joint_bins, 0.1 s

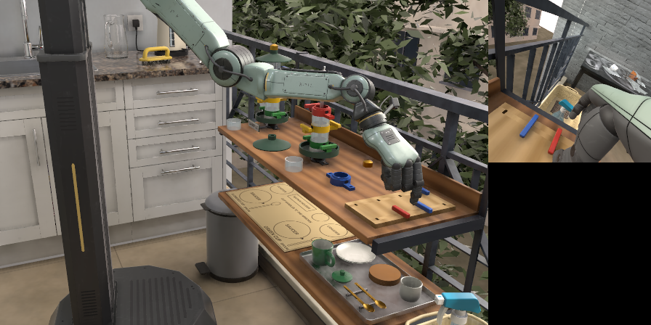R joints 38 42 50 -19 -58 48, 671 -500 77, 17 4 -98, 22 -98 0, 44, tips 20 13 149, 19 99 150, 8 53 90, -13 49 80. Torso joints 669. Base. Camera 78 -1511 570, 19 91 -36, 98 -20 1

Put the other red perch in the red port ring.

127 130 119 126 134 131 97 128 128 128 128 128 128 128 128 128 128 128 128 128 128 128 128
